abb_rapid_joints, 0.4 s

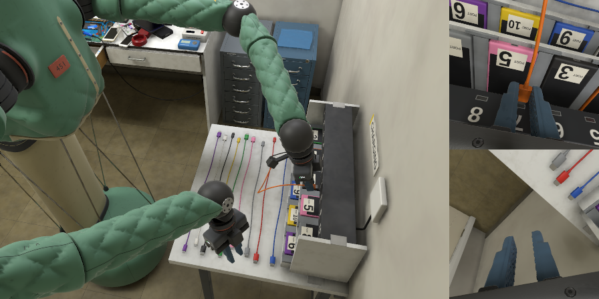R joints 103 57 -124 113 -113 67 -84, 746 -368 165, 25 -17 -95, 55 84 0, 21. L joints 83 12 -93 77 -113 77 -110, 921 -119 195, 31 1 -95, -3 100 0, 15. Torso joints 792. Base. Camera 842 -772 1080, -17 63 -76, 97 23 -3
T_ROB_R: MoveAbsJ [103.2,57.0,-124.0,113.3,-112.5,66.9,-84.0], vmax, fine, tool0;
T_ROB_R: g_MoveTo 20.7;
T_ROB_L: MoveAbsJ [83.2,12.1,-93.1,76.9,-112.9,77.0,-109.8], vmax, fine, tool0;
T_ROB_L: g_MoveTo 14.7;
Set_torso [792.2];
Set_base [0.0,0.0,0.0];

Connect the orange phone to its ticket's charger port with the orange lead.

T_ROB_L: MoveAbsJ [83.3,11.3,-93.0,74.5,-112.6,76.4,-111.5], vmax, fine, tool0;
T_ROB_L: g_MoveTo 0.0;
